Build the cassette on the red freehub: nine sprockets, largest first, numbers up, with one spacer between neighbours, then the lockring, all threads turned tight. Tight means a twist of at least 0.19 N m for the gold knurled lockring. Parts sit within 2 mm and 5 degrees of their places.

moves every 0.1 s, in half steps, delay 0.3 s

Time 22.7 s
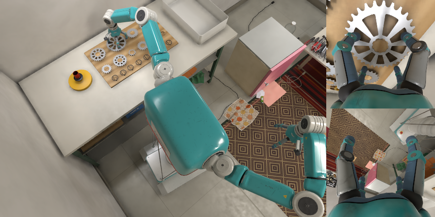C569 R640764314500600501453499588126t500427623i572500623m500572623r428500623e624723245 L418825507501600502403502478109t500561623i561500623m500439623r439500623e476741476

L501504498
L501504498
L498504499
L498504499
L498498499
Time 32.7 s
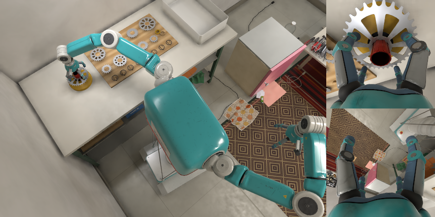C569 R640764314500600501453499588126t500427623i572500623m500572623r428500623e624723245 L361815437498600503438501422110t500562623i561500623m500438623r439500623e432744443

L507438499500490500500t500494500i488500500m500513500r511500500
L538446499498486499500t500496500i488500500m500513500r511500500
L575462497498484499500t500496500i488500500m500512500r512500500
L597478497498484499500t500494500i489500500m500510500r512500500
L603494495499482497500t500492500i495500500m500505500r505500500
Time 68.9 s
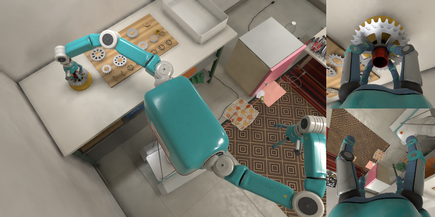C569 R640764314500600501453499588126t500427623i572500623m500572623r428500623e624723245 L362812432501600499432500427046t500530623i530500623m500470623r471500623e431742441

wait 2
L498484499t500509500i509500500m500491500r491500500
L500466500t500517500i517500500m500483500r483500500
L503450504t500523500i524500500m500476500r476500500
L506446514498496499500t500524500i527500500m500473500r473500500
L521460544500494500500t500518500i522500500m500479500r479500500
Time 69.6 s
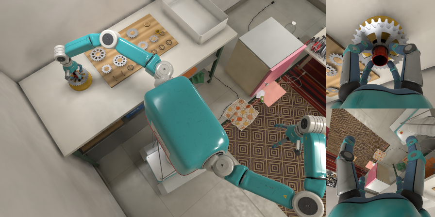C569 R640763314500600501453499588126t500427623i572500623m500572623r428500623e624723245 L362809432500600499432500427063t500539623i537500623m500462623r462500623e432741442

L535478573500494500500t500512500
L542490586500494500500t500507499
L542498586500494500500t500503500
L538518577500492500500r499500500
L533540568500492500500
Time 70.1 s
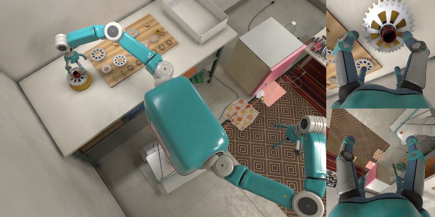C569 R640764314500600501453499588126t500427623i572500623m500572623r428500623e624723245 L370800448500600499436499423119t500566623i566500624m500435624r435500623e440737452

L530558560500492500500t500499500
L528562556500492500500
L531542567502492501500
L538518577502492501500
L535514569500494500500
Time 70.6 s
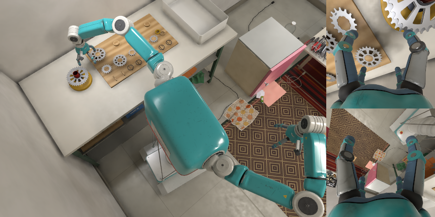C569 R640764314500600501453499588126t500427623i572500623m500572623r428500623e624723245 L379813466500600499442499419119t500566623i566500623m500434624r434500623e448739460

L524518550500494500500
L511520528500494500500
L504518511500496500500
L502510501500498500500
L500504500
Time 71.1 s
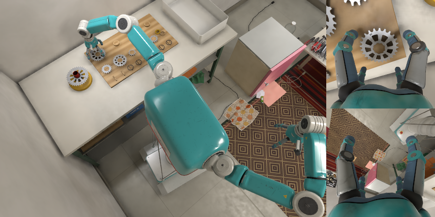C569 R640764314500600501453499588126t500427623i572500623m500572623r428500623e624723245 L385818480499600499447499416119t500566623i566500623m500434624r434500623e452740463

hold
hold
hold
L502510496500502500500
L502522496500506500500
L501526498500508500500
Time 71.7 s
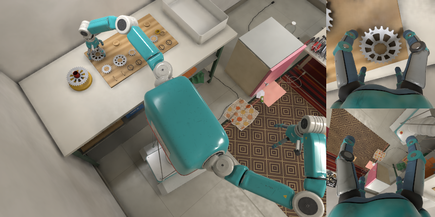C569 R640764314500600501453499588126t500427623i572500623m500572623r428500623e624723245 L386820480499600499447499415119t500566623i566500623m500434624r434500623e451740463

L500522500500508500500
L500516500500508500500
L500510500500508500500
L499504497
hold
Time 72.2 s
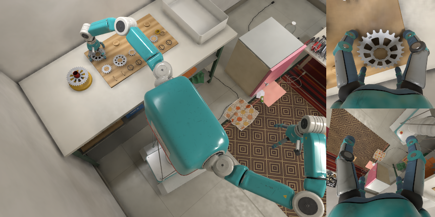C569 R640764314500600501453499588126t500427623i572500623m500572623r428500623e624723245 L386826480500600499442499419119t500566623i566500623m500434624r434500623e449741462

L500498500
Lt500496500i497500500m500503500r504500500
Lt500495500i491500500m500509500
Li496500500m500503500r504500500
Lt500497500i496500500m500503500r504500500
Li497500500m500503500r504500500
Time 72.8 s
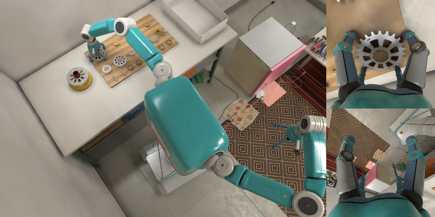C569 R640764314500600501453499588126t500427623i572500623m500572623r428500623e624723245 L386827480499600499440499420115t500564623i565500624m500436624r436500623e449742461

Lt500498500r504500500
Lt500497500r503500500
Lt500499500m500501500
Lt500497501i494500501m500505501r506500501
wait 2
L498496499
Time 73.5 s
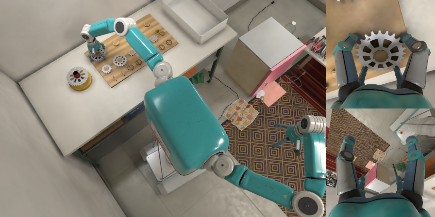C569 R640764314500600501453499588126t500427623i572500623m500572623r428500623e624723245 L386827480499600499440499420105t500560623i559500623m500441624r441500623e449742461

L498492499
L498488499
L500484500
L499478497
L498472495
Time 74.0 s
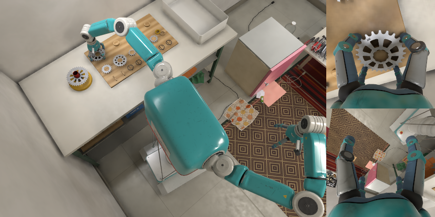C569 R640764314500600501453499588126t500427623i572500623m500572623r428500623e624723245 L386826480499600499440499420104t500559624i558500624m500442624r441500623e449741462

L491466482
L483462462500502500500
L471470437
L460474415
L458460414
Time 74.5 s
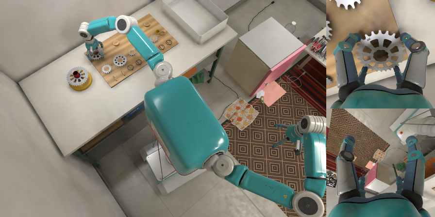C569 R640764314500600501453499588126t500427623i572500623m500572623r428500623e624723245 L384818476499600499440499420104t500559624i558500624m500442624r441500623e451740463

L463440421
L466436425
L463446421
L458470414500502500500
L456490409
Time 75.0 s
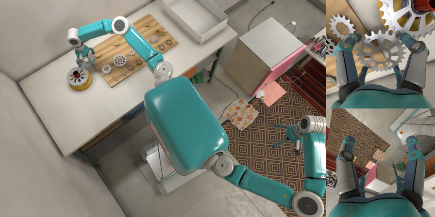C569 R640764314500600501453499588126t500427623i572500623m500572623r428500623e624723245 L374806454499600499440499420104t500559624i558500624m500442624r441500623e445738457

L463500421
L471504441
L482506464
L492508480
L497506492
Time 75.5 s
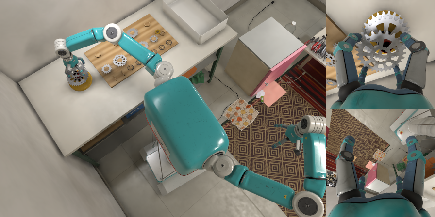C569 R640764314500600501453499588126t500427623i572500623m500572623r428500623e624723245 L363803431499600499439499421104t500559624i558500624m500442624r441500623e435739445

hold
hold
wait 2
L498500499510500503500
L498502499520500505500e498486490
L498504499525500504500
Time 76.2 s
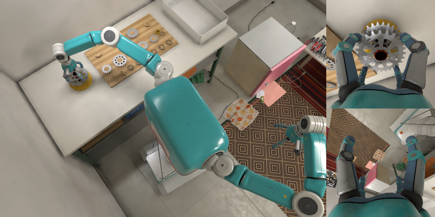C569 R640764314500600501453499588126t500427623i572500623m500572623r428500623e624723245 L363804430499600499439499421104t500559624i558500624m500442624r441500623e433739443

L500504500525500504500
L501504503517500502500
L501504503
L499502506500500500500
L499500506
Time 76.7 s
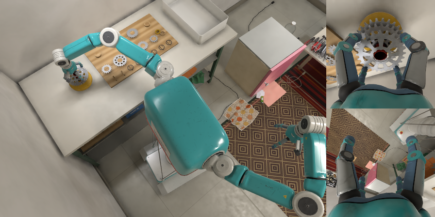C569 R640763314500600501453499588126t500427623i572500623m500572623r428500623e624723245 L362806430496598517439511422104t500559624i558500624m500442624r441500623e432737440

L499498506
L500498504498500499500
L498498504487500498500
L498500504479500498500
L500500504474500498500
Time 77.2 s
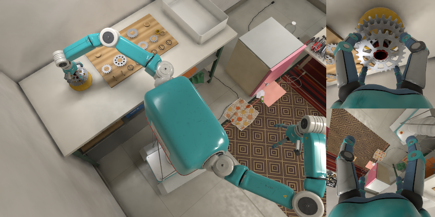C569 R640763314500600501453499588126t500427623i572500623m500572623r428500623e624723245 L362807432496598518439512422104t500560624i559500624m500442624r441500623e432738441

L500500504475500496500
L500500500484500496500
L499500497
hold
Li494501501m501504500r505501501
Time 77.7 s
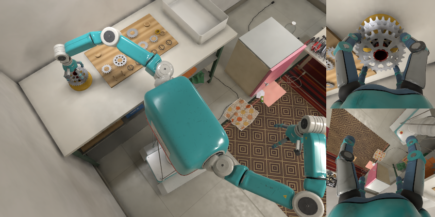C569 R640764314500600501453499588126t500427623i572500623m500572623r428500623e624723245 L362807432498600499439498421104t500560624i559500624m500442624r442500624e433740443

hold
hold
L501500498
L501502498
L499504497
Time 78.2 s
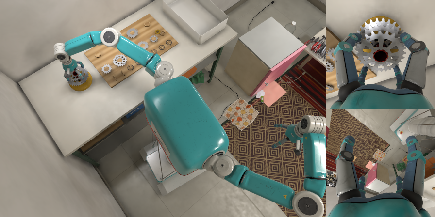C569 R640764314500600501453499588126t500427623i572500623m500572623r428500623e624723245 L362807432499600498439498421104t500560624i558500624m500442624r441500624e433740443

L499508497
L501512498
L501514498t500498500m501504501
L500512500i495501500m501504501r506501500
L498510499i496501500m501503500r504501500
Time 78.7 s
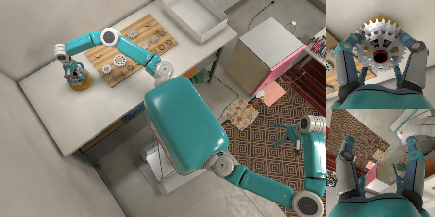C569 R640764314500600501453499588126t500427623i572500623m500572623r428500623e624723245 L362810432499600498439498421104t500559624i558500624m500442624r441500624e433741443

Lt500499500i499500500m500501500r501500500
Lt500501500i501500500m500499500r499500500
Lt500503500i502500500m500498500r498500500
L500498500t500504500i503500500m500497500r497500500
Li503500500m500497500r497500500
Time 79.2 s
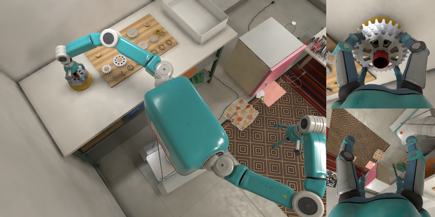C569 R640764314500600501453499588126t500427623i572500623m500572623r428500623e624723245 L362812432499600498439498421105t500559624i559500624m500441623r440500623e432742442

L500498500t500502500m500497500r498500500
Lt500501500i502500500
Li502500500r499500500
Lm500499500
Lr499500500
Lr499500500
hold
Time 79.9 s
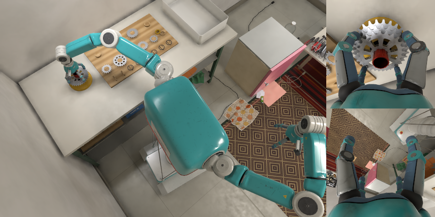C569 R640764314500600501453499588126t500427623i572500623m500572623r428500623e624723245 L362812431499600498439498421115t500564624i564500624m500436623r436500623e432741443

hold
L500482500t500491500i493500500m500507500r508500500
L500466500500502500500t500488500i490500500m500511500r511500500
L504450500500506500500i490500500m500511500r511500500
L516446504500510500500t500494500i490500500m500511500r511500500
L549458513500516500500t500496500i490500500m500511500r511500500
L582478523500522500500t500496500i490500500m500511500r511500500
L596490528500526500500t500494500i489500500m500511500r511500500
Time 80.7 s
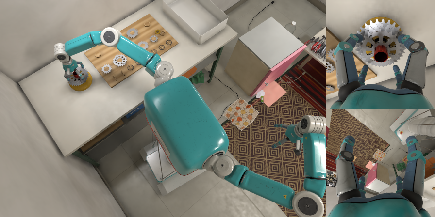C569 R640763314500600501453499588126t500427623i572500623m500572623r428500623e624723245 L363804432499600498436498423093t500553624i554500624m500446623r446500623e435738445

L598496527499530497500t500493500i489500500m500512500r512500500
L598506524499532497500t500492500i489500500m500505500r505500500
L595514525501532498500t500492500i494500500m500505500r505500500
L593524524501534498500t500498499i497500499m500503499r503500499
L591534523499536497500t500493498i487500496m500515496r515500496
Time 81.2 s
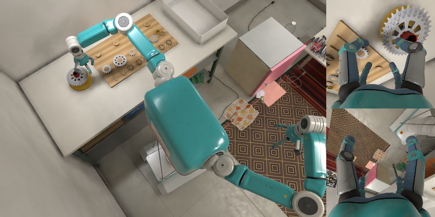C569 R640764314500600501453499588126t500427623i572500623m500572623r428500623e624723245 L386800438498600498420498440069t500545624i539500624m500462624r462500624e456737466

L591538523499536497500t500496500i499500500m500502500r502500500
L590538525501536498500t500495501
L590534525500534500500t500499500i502500501m500498501r498500501e584514524
L591526523500532500500t500498500i502500500m500498500r498500500e589514520
L593516524501532498500e594510513
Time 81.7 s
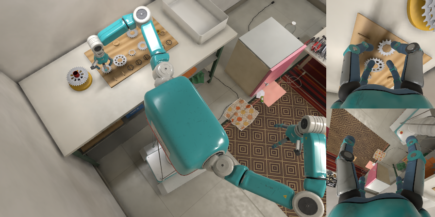C569 R640764314500600501453499588126t500427623i572500623m500572623r428500623e624723245 L412809445499600499405498470052t500536623i530500622m500470622r471500622e479741477

L592510526499530497500r498500500
L575514520499526497500t500499500
L554520513501524498500
L528520507501518498500
L510518503500512500500
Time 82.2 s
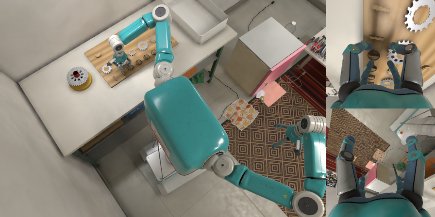C569 R640764314500600501453499588126t500427623i572500623m500572623r428500623e624723245 L437815452499600499400499500053t500534623i533500623m500467623r467500623e504743479

L502510501500506500500
L500504500
hold
hold
hold
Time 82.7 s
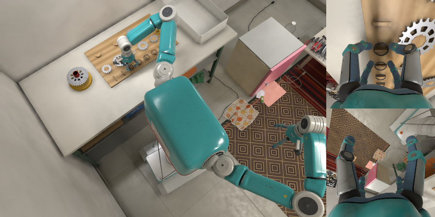C569 R640764314500600501453499588126t500427623i572500623m500572623r428500623e624723245 L443820453499600499401499512053t500533623i533500623m500467623r467500623e507743479

hold
L497508501
L499518502
L500522500
L500522500
L498516499
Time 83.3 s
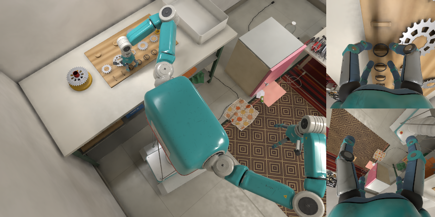C569 R640764314500600501453499588126t500427623i572500623m500572623r428500623e624723245 L443823453499600499401499512053t500533623i533500623m500467623r467500623e506744479

L498510499
hold
L500500500
Lt500496500i496500500m500504500r503500500
Lt500495500i495500500r509500500
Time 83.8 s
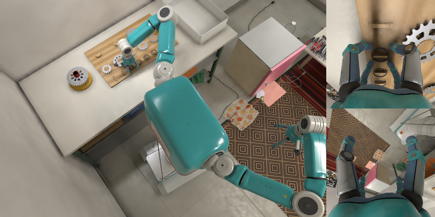C569 R640764314500600501453499588126t500427623i572500623m500572623r428500623e624723245 L443827453499600499401499512053t500533623i533500623m500467623r467500623e505745479

Lt500495500m500504500r504500500
Lt500495500i495500500m500504500r504500500
Lt500495500i495500500m500504500r504500500
Lm500504500
Lt500498499i497500499
Lt500498499i497500499m500503499r503500499
